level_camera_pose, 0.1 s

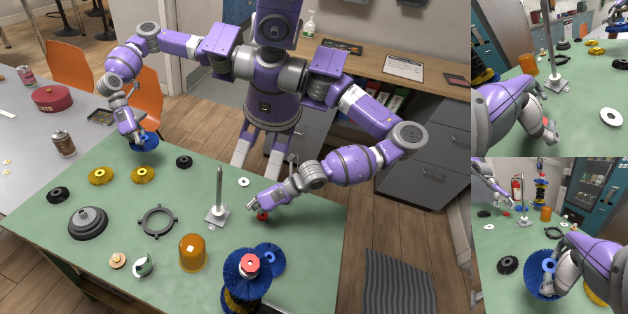R -292 653 727, 38 92 8, 21 0 -98, 17, tips 17 24 107, 17 67 108, 6 45 63, -10 43 56. L 131 721 514, -22 92 32, 83 1 56, 29, tips 16 -16 107, 16 -78 108, 6 -43 74, -10 -40 66. Base. Camera 776, 5 70 71, 100 -8 0
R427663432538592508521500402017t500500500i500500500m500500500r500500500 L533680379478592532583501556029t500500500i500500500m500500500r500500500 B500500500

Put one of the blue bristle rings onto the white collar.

R436656424538592507518500402002t500507497i502489495r500499501 L544681382484592536591500541030t500501500i500501500m500499499
